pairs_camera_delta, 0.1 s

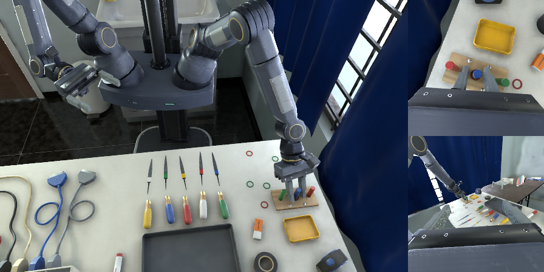R -292 -120 798, 86 44 -27, -51 67 -53, 110. L 290 186 875, 19 93 30, -94 26 -22, 30. Camera 1616, 0 -64 -77

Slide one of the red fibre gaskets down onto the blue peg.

R: position x=+0 y=+0 z=+0 rotation rx=-0.1 ry=+0.0 rz=+0.0 | L: position x=+0 y=+0 z=+0 rotation rx=+0.0 ry=+0.0 rz=+0.0 grip=+8
